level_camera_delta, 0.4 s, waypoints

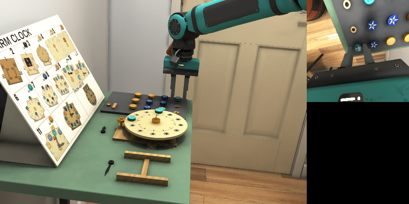R 108 404 1040, 0 100 0, -99 0 12, 28. Camera 439, 2 39 92, 100 -6 0

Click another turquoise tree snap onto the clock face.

R500507500500500501500
